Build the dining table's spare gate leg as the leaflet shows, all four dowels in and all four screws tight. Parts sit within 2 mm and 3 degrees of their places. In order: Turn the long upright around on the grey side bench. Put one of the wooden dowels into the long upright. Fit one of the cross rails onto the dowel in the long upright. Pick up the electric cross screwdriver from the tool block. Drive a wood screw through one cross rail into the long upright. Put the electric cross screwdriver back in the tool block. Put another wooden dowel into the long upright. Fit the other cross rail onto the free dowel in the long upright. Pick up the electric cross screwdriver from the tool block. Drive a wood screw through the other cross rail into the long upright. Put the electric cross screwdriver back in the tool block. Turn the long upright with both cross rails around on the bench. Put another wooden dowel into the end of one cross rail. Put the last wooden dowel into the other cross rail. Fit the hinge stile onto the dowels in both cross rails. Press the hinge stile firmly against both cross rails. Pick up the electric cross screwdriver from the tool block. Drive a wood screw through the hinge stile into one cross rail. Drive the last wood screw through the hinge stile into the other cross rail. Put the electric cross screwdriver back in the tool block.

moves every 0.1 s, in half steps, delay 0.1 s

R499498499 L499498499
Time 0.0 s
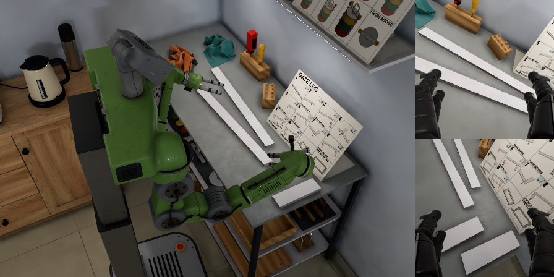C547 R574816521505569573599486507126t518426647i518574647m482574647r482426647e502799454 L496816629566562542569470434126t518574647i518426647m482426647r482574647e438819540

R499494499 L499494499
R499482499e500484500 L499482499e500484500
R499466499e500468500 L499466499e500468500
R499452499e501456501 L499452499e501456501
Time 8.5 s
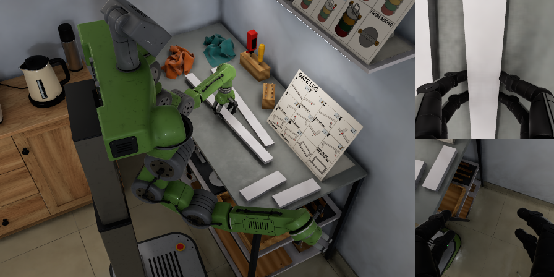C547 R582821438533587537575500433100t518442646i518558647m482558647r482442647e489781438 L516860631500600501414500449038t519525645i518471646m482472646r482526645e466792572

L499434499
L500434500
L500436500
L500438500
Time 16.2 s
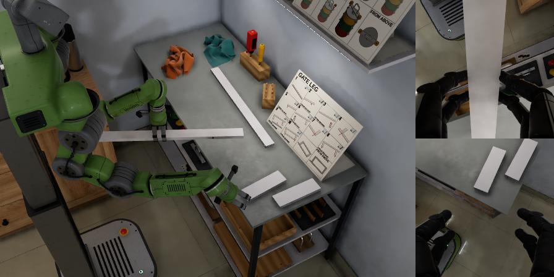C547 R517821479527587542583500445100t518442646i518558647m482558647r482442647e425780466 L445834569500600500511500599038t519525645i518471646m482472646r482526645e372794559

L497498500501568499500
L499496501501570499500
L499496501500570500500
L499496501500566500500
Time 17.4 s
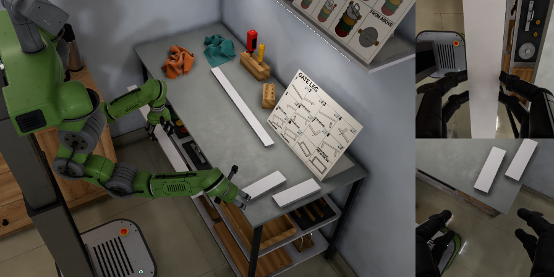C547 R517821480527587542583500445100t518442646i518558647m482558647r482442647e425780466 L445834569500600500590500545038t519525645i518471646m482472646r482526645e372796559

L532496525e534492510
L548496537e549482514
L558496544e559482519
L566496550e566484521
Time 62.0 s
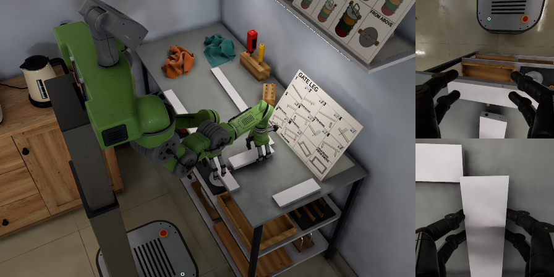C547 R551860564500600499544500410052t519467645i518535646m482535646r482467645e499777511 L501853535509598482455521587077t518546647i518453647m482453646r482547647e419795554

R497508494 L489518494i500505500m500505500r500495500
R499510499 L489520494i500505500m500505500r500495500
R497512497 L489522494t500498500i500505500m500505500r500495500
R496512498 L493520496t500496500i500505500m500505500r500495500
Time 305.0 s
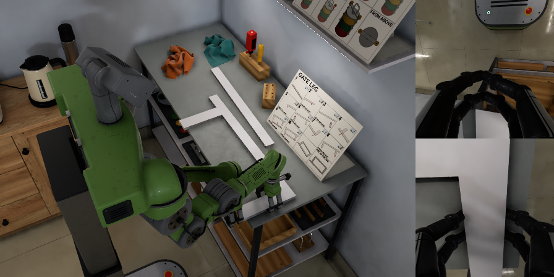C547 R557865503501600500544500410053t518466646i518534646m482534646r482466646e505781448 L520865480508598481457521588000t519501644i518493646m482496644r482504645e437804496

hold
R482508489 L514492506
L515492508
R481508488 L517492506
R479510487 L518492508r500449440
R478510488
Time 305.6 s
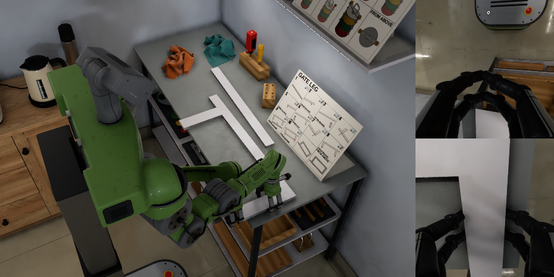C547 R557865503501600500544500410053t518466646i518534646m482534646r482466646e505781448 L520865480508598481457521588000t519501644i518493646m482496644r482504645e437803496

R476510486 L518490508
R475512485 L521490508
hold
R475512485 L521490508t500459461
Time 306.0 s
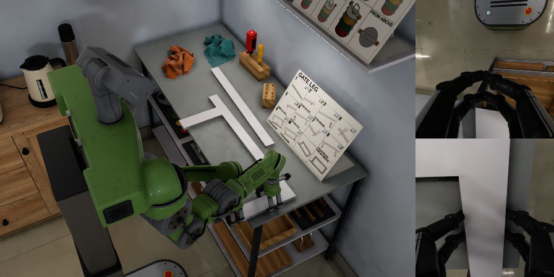C547 R556865503502600501544500410053t518466646i518534646m482534646r482466646e504781448 L520865480508598481457521588000t519501644i518493646m482496644r482504644e438803496

hold
R475514485
L521488508t499460462
hold
Lt500459461
L521490508
R476512486 L518490508
R479510487 L517492506
R482508489 L513494505t499460462
R486506491 L508494503r500449441
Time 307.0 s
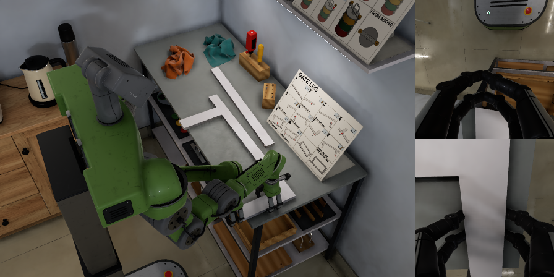C547 R556865503501600500544500410053t518466646i518534646m482534646r482466646e504781448 L520865480508598481457521588000t519501644i518493646m482495644r482504644e438803496

R490504493 L503496500
R495500494 L497496497
R496498496 L490496495
R499498499 L482490492t500461463i500554439m500551443r500449442
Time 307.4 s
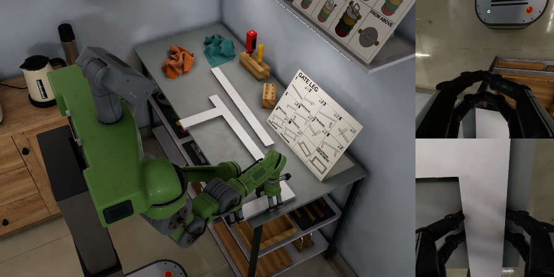C547 R556865502500600500544500410053t518466646i518534646m482534646r482466646e505781449 L520865480509598481457521588000t518501644i518493646m482496644r482504645e436804496

L481474491t500475480i500542463m500539467r500461466
Rt501539484i500447473m500447473r500552474e501506499 L483454491t500509499i500508492m500504495r500496494
Rt500514497i500479496m500479496r500521496 L490434493t500541503i500463501m500461503r500539503
Rt500499500i500500501m500500501r500500501 L493422496t500543502i500457502m500457502r500543502
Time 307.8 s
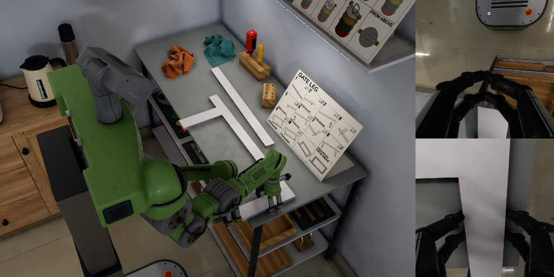C547 R556865502500600499544500410053t518466646i518534646m482534646r482466646e505781449 L516858478510598481457521588000t519508644i518495643m482494644r482506644e433801496

Rt500499500i500501500m500501500r500499500 L497426497
R500496497t500499500i500501500m500501500r500499500 L499442499
R499480499t500499500i500501500m500501500r500499500 L500466500
R497458497t500495500i500505500m500505500r500496500
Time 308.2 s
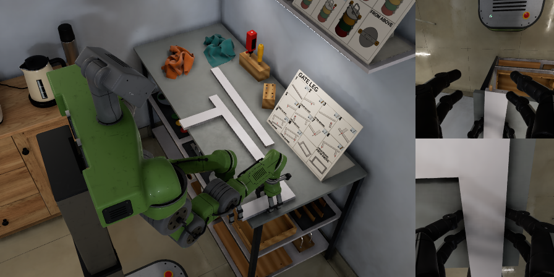C547 R556865502500600500544500410058t518463646i518537647m482537647r482463646e505781449 L516845478510598481457521588076t519547646i518454647m482455647r482546647e434798496

R492436494t500488500i500512500m500512500r500489500
R488424492t500490501i500511500
R483418494t501494500i500507500m500507500r500493500
R482418492e486476488
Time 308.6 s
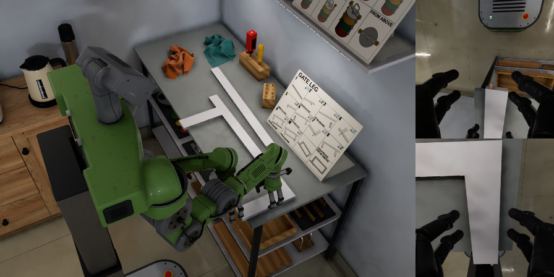C547 R555851501500600500544500410079t518452647i518547647m482547647r482453647e502777445 L516844478510598481457521588079t519548646i518452646m482453646r482548646e434797496

R483430491e489482491 L499498499
R486446494 Le504502499
R492470497 L499500499
hold
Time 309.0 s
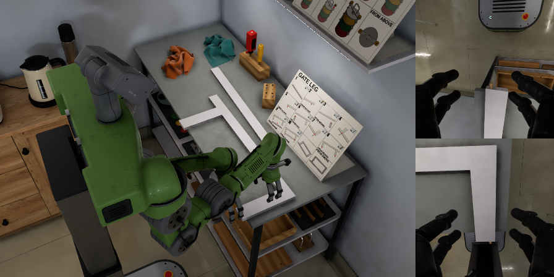C547 R552839500500600500544500410081t519452646i518548647m482548647r482452647e499774443 L516844478510598481457521588079t519548646i518452646m482453646r482548646e434797496

hold
R499498499
hold
B501504498
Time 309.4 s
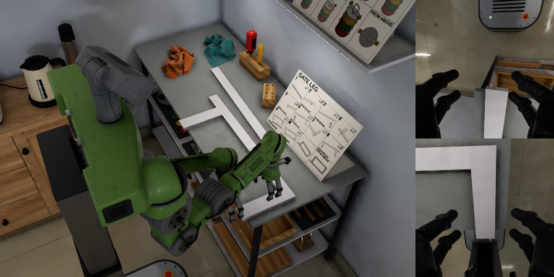C547 R552837500500600500544500410081t519452646i518548647m482548647r482452647e500774444 L516844478510598481457521588079t519548646i518452646m482453646r482548646e434798496

B502511496
B503520493
B505528489
B506536486
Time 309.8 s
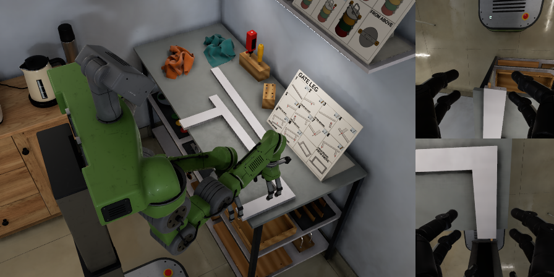C547 R552837502499600500543501410081t519452646i518548647m482548647r482452647e498774447 L515844480509598482458521588079t519548646i518452646m482453646r482548646e434798500

B508543484
B509549482
B510554479
B511558477
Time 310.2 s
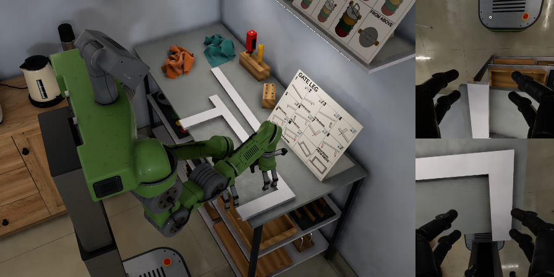C547 R549837516499600500538500408081t519452646i518548647m482548647r482452647e493774465 L512844496508598481463521590079t519548646i518452646m482453646r482548646e431798522

B512562476
B513565475
B513567474
B513568473
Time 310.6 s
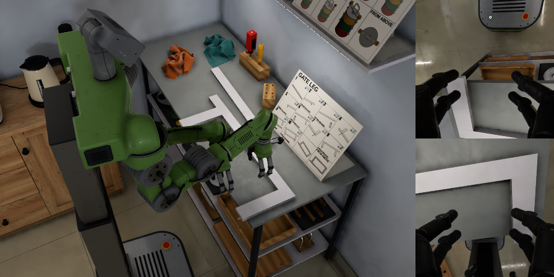C547 R547837532499600500531500405081t519452646i518548647m482548647r482452647e487774487 L508844516507598480469521593079t519548646i518452646m482453646r482548646e430798548

B513567474
B512565475
B512564475
B511561476
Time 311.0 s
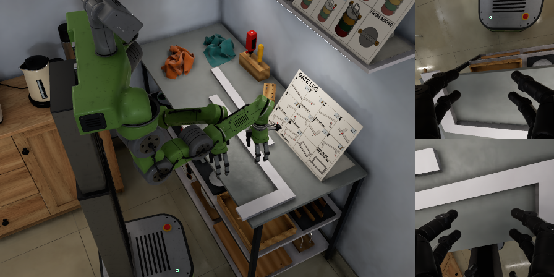C547 R547837549499600500525500403081t519452646i518548647m482548647r482452647e484774504 L507844535506598479475521595079t519548646i518452646m482453646r482548646e430798568

B511556478
B510550481
B508545483
B506538486
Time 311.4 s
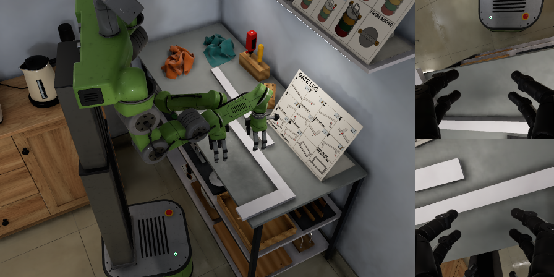C547 R547837566499600500518500402081t519452646i518548647m482548647r482452647e481774527 L506844555504598479482521596079t519548646i518452646m482453646r482548646e433798595

B505530488
B505522491
B503515494
hold
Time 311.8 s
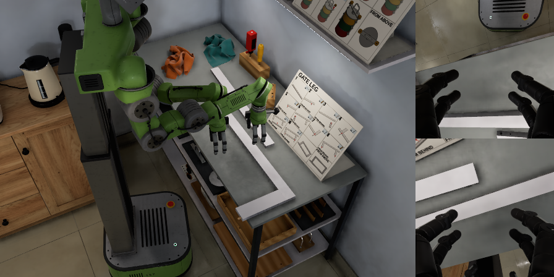C547 R548837574500600500515500401081t519452646i518548647m482548647r482452647e481774536 L506844564504598479485521597079t519548646i518452646m482453646r482548646e434798605

hold
hold
hold
hold
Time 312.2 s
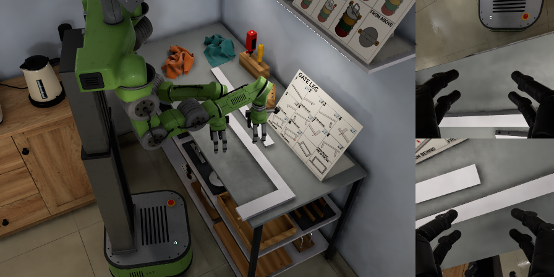C547 R548837574499600500515500401081t519452646i518548647m482548647r482452647e481774536 L507844564504598479486521597079t519548646i518452646m482453646r482548646e434798605

hold
R502494470502494493500t500498500i500502500m500502500r500498500 L512498513491488503500t500497500i500503500m500503500r500498500
R507488434505486487500t500495500i500505500m500505500r500495500 L527496524483476505500t500494500i500505500m500506500r500495500
R508484397506480483500r500495500 L539492532476464509500i500505500
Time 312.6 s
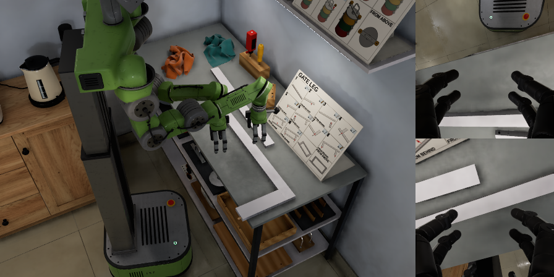C547 R548837572501600500516500401081t519451646i518548647m482548647r482452647e480774535 L508844565503597477483523596079t519547646i518453646m482453646r482547646e434798606

R510482376508474479500 L547492538471456510500t500495500i500505500m500505500r500495500
R512482363508472476500 L555492547469450510500t500495500i500505500m500505500r500495500
R515480360508472476500e450534440 L559492554469448510500t500499500i500501500m500501500r500499500e512498508
R516480365508472476500e477520469 L559492560467448509500t500486498i500521497m500521497r500479497e522502518
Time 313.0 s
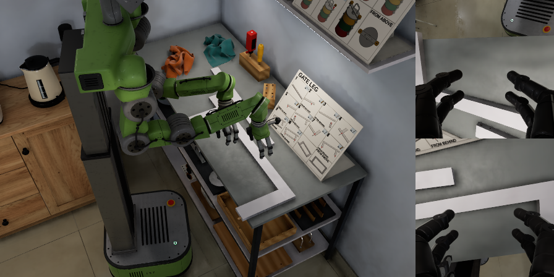C547 R552833544517598509536503407090t519447646i518552647m482553647r482447647e466782518 L519842574507590457449540576064t519539646i518459646m482460646r482541646e439797609

R516482370508472476500 L560492562467448509500t500499500i500502500m500502500r500498500
R512484390506478478500 L561492566467448509500t500488498i500518497m500517497r500482497
R506488415503484483500 L560492567467448509500t500506501i500492501m500492501r500507501
R503492453500490492500 L558494574466446507500
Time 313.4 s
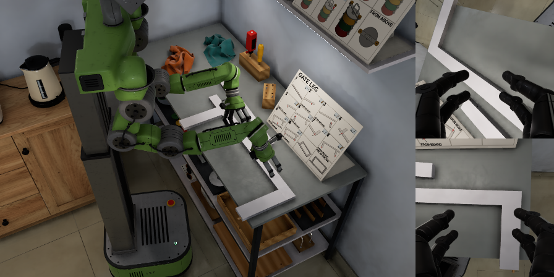C547 R555829522529594519551501414090t519447646i518553647m482553647r482447647e461785512 L531840585518580443426549546048t519533646i518469646m482469645r482531646e443797612

R501496483 L560494578467444506500
L558494583467444506500
L558492585466444504500r500502500
L556492590466444504500
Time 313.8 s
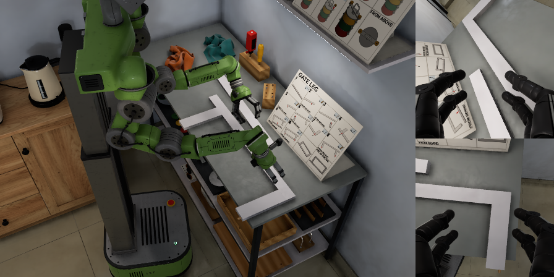C547 R556828516531593520555500416090t519447646i518553647m482553647r482447647e461785510 L544839601538566436414550501059t519538646i518462646m482463646r482537646e447797617

L553494592466444504500
L549492597467444503500
L546492599467446503500
L543492602467446503500
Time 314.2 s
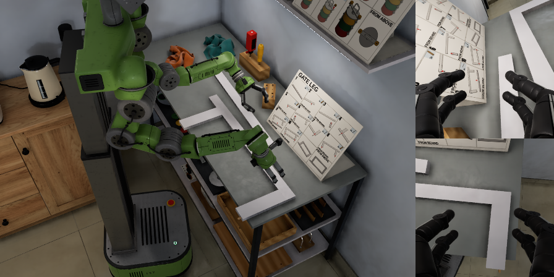C547 R556828516531593520555500416090t519447646i518553647m482553647r482447647e461785510 L557837621561552440421541455060t519538647i518462646m482463646r482538646e450798623

L540494605466444502500
L535494604467444500500
L529494607469444499500
L525492606469446499500
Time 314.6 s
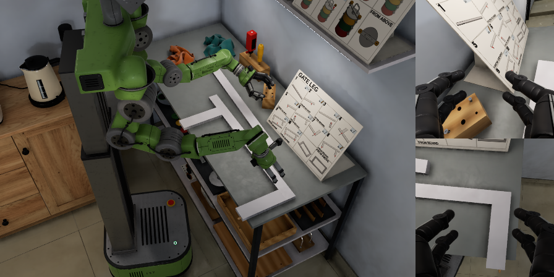C547 R556828516531593520555500416090t519447646i518553647m482553647r482447647e461785510 L567835647583539459449522417060t519538647i518462646m482463646r482538646e452797630

L522494603470448500500
L517494585475456499500
L513494564482466498500
L507498534492482500500
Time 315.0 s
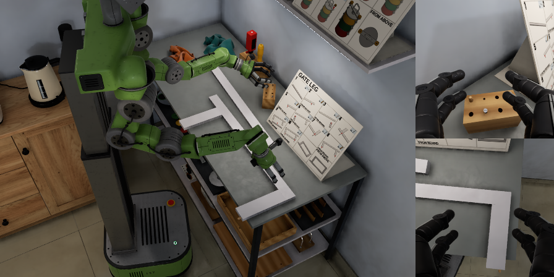C547 R556828516531593520555500416090t519447646i518553647m482553647r482447647e461785510 L571834668593532481480502402060t519538647i518462646m482463646r482538646e454797633

hold
L499498499500498500500
hold
L499500496t500497500i500503500m500503500r500497500
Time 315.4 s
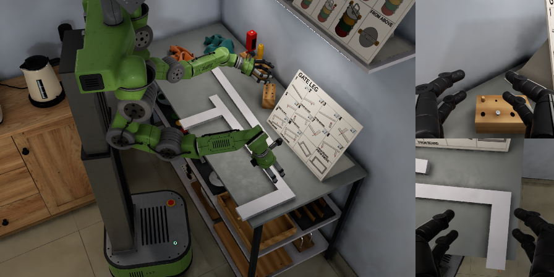C547 R556828516531593520555500416090t519447646i518553647m482553647r482447647e461785510 L572834671594532486485499401060t519538647i518462646m482463646r482538646e454797633

L507506496t500492500i500508500m500508500r500492500
L516512496501498499500t500488500i500512500m500512500r500488500
L520516498t500488500i500512500m500512500r500488500
L521522496t500488500i500512500m500511500r500488500
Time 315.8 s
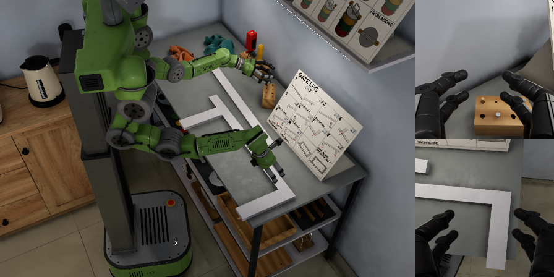C547 R556828516531593520555500416090t519447646i518553647m482553647r482447647e461785510 L574835671594531486486500401047t519531647i518468646m482469646r482531646e455797634

L517520498t500489500i500512500m500511500r500488500
L511520498500498500500t500494498i500508498m500508498r500492498
L504518499t500478491i500531486m500531486r500469486
L501516499t500498500i500503500m500502500r500498500
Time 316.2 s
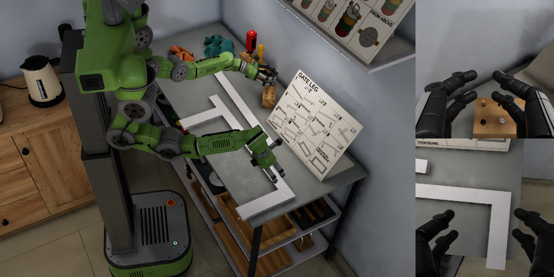C547 R556828516531593520555500416090t519447646i518553647m482553647r482447647e461785510 L578840670594531487487500401017t519517645i518483645m482483645r482516645e460797635

L499514499t500490496i500515494m500515494r500485494
L499514499t500508504i500489506m500491505r500509505
L499512499t500506503
L499512499m500489505r500511505
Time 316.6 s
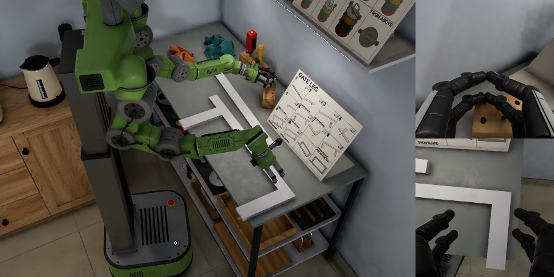C547 R556828516531593520555500416090t519447646i518553647m482553647r482447647e461785510 L579843670594531487487500401003t519511644i518492644m482492644r482508644e460797636

Li500496501
Lm500498500r500502500
hold
Lm500501500
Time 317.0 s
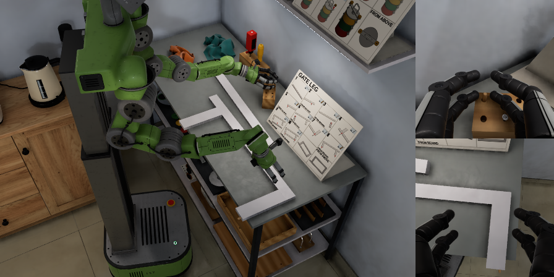C547 R556828516531593520555500416090t519447646i518553647m482553647r482447647e461785510 L579845670594531487487500401015t519516647i518485646m482484647r482516647e461797636

hold
L497498500
Lt500497500i500502500m500503500r500498500
L497498500t500495500i500504500m500505500r500496500
Lt500495500i500504500m500505500r500496500
Lt500495500i500505500m500506500r500495500
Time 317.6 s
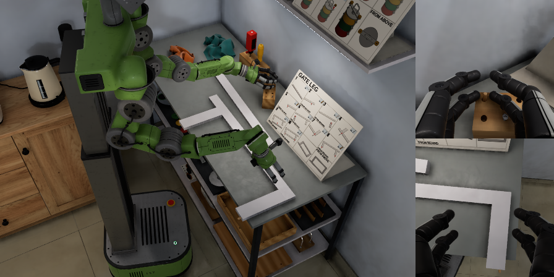C547 R556828516531593520555500416090t519447646i518553647m482553647r482447647e461785510 L579845671594531487487500401009t519512647i518487646m482487647r482514646e461797636

Lt500495500i500505500m500506500r500495500
Lt500495500i500505500m500506500r500495500
Lt500495500i500505500m500501499r500500499
Lt500499499i500502499m500505498r500496498
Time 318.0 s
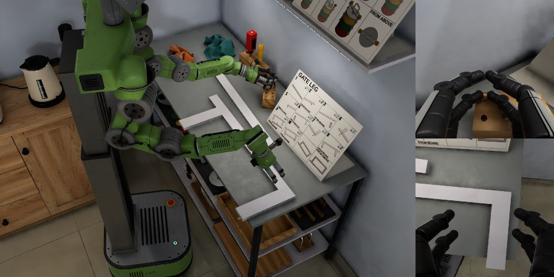C547 R556828516531593520555500416090t519447646i518553647m482553647r482447647e461785510 L578845671594531487487500401000t519507647i518492647m482491648r482511647e461797636

Lt500496498i500506497m500510496r500491497
Lt500495497i500508496m500511495r500489496
hold
Re503508500 L496492498e501498501
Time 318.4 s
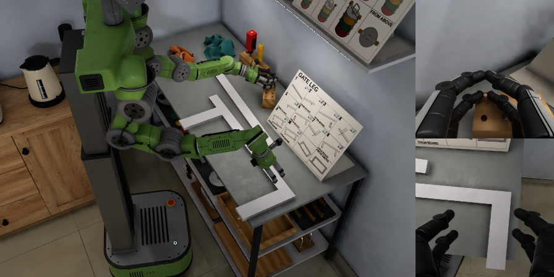C547 R556828516531593520555500416090t519447646i518553647m482553647r482447647e461785510 L578845671594531487487500401000t519506646i518493646m482492647r482511647e461797636

L497488500m500510496e500490500
L497482500e500492500
L499476499
L493474498
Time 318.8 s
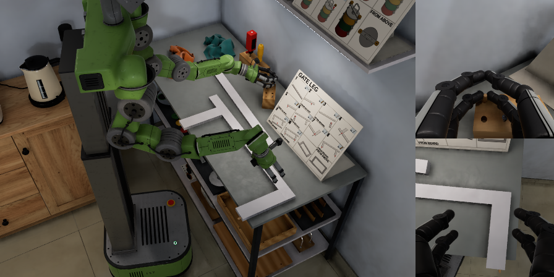C547 R556828516531593520555500416090t519447646i518553647m482553647r482447647e461786510 L578842671594531487487500401000t519505646i518493646m482492647r482511647e460796636

L489468500
L477464502
L470460503
L467464503
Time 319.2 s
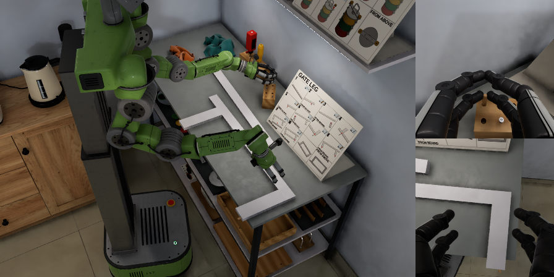C547 R556828516531593520555500416090t519447646i518553647m482553647r482447647e461786510 L576837671594531488487500401000t519505646i518493646m482492647r482511647e457796634

L473470503
L484482501
hold
hold
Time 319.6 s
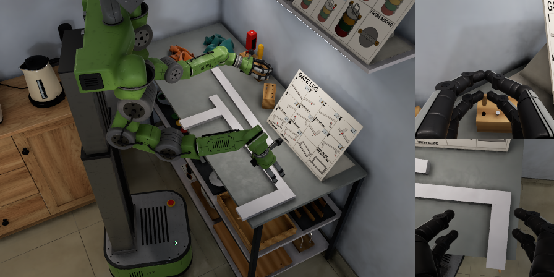C547 R556828516531593520555500416090t519447646i518553647m482553647r482447647e461786510 L571831672594531488487500401000t519505646i518493646m482492647r482511647e452796632

hold
L497498500
hold
B499501501
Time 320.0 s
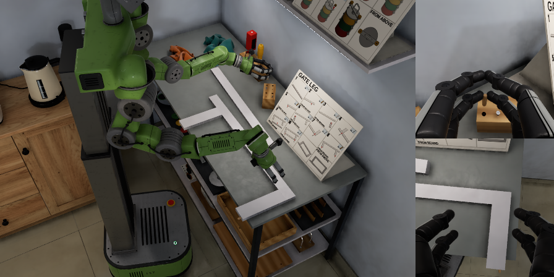C547 R556828516531593520555500416090t519447646i518553647m482553647r482447647e461786510 L571831672594531487487500401000t519505646i518493646m482492647r482511647e452796632

B492504510
B480511525
L493496501500500500500 B467518542
B456524555
